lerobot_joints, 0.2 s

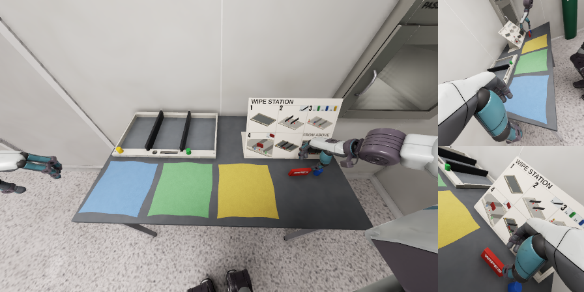R joints 85 107 -96 132 49 -30 41, 420 -497 94, -3 1 -100, 100 9 -3, 42, tips 21 27 153, 34 89 155, 9 90 155. L joints 55 91 -43 104 123 -62 -68, 541 506 195, 1 -1 -100, -35 94 -1, 74, tips 21 -10 153, 30 -105 154, 6 -105 155. Torso joints 486. Base. Head -15 52. Camera 185 -20 644, 60 -16 -78, -26 -97 0
{"right_j1.pos": 85.0, "right_j2.pos": 107.5, "right_j3.pos": -95.6, "right_j4.pos": 131.6, "right_j5.pos": 48.6, "right_j6.pos": -30.2, "right_j7.pos": 41.1, "right_grip.pos": 35, "right_thumb_x.pos": 21.3, "right_thumb_y.pos": 26.8, "right_thumb_z.pos": 153.2, "right_index_x.pos": 33.8, "right_index_y.pos": 89.1, "right_index_z.pos": 154.7, "right_middle_x.pos": 9.0, "right_middle_y.pos": 89.7, "right_middle_z.pos": 154.8, "left_j1.pos": 55.2, "left_j2.pos": 91.0, "left_j3.pos": -43.0, "left_j4.pos": 104.0, "left_j5.pos": 123.1, "left_j6.pos": -61.7, "left_j7.pos": -67.8, "left_grip.pos": 63, "left_thumb_x.pos": 21.3, "left_thumb_y.pos": -10.5, "left_thumb_z.pos": 153.0, "left_index_x.pos": 29.8, "left_index_y.pos": -105.3, "left_index_z.pos": 154.5, "left_middle_x.pos": 5.6, "left_middle_y.pos": -105.3, "left_middle_z.pos": 154.5, "t1.pos": 486.0, "forward.pos": 0.0, "left.pos": 0.0, "turn_left.pos": 0.0, "pan.pos": -14.9, "tilt.pos": 51.6}

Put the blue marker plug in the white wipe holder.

{"right_j1.pos": 80.9, "right_j2.pos": 111.4, "right_j3.pos": -93.7, "right_j4.pos": 128.5, "right_j5.pos": 57.4, "right_j6.pos": -23.5, "right_j7.pos": 28.8, "right_grip.pos": 36, "right_thumb_x.pos": 21.2, "right_thumb_y.pos": 27.0, "right_thumb_z.pos": 153.2, "right_index_x.pos": 33.8, "right_index_y.pos": 89.1, "right_index_z.pos": 154.7, "right_middle_x.pos": 9.1, "right_middle_y.pos": 89.6, "right_middle_z.pos": 154.8, "left_j1.pos": 55.3, "left_j2.pos": 90.9, "left_j3.pos": -43.0, "left_j4.pos": 103.9, "left_j5.pos": 123.0, "left_j6.pos": -61.8, "left_j7.pos": -67.7, "left_grip.pos": 63, "left_thumb_x.pos": 21.4, "left_thumb_y.pos": -9.9, "left_thumb_z.pos": 152.8, "left_index_x.pos": 29.8, "left_index_y.pos": -105.3, "left_index_z.pos": 154.4, "left_middle_x.pos": 5.6, "left_middle_y.pos": -105.9, "left_middle_z.pos": 154.2, "t1.pos": 485.6, "forward.pos": 0.0, "left.pos": 0.1, "turn_left.pos": 0.0, "pan.pos": -14.9, "tilt.pos": 51.6}
